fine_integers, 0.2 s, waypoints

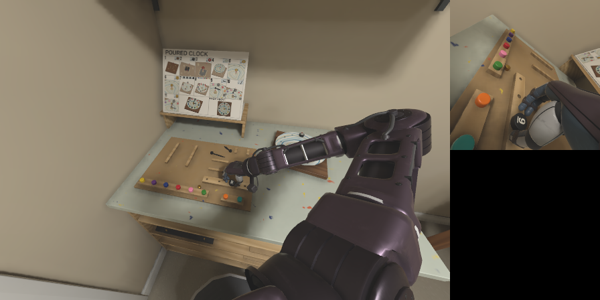R 386 -260 35, 7 3 -100, 91 41 7, 31, tips 12 18 105, 20 61 105, 5 61 105, -8 34 55, -18 33 50. Base. Head -34 44. Camera 118 -49 531, 60 -40 -69, -56 -83 0
38594,-26024,3512,16802,26014,919,3057,1236,1775,10469,2009,6073,10519,535,6111,10542,-830,3432,5515,-1791,3292,4975,0,0,0,-5910,7603

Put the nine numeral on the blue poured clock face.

38596,-26060,3415,16801,26012,941,2096,1250,2252,10471,2009,5573,10520,535,5611,10542,-831,3437,5481,-1772,3294,4986,-2,-8,-1,-5907,7602
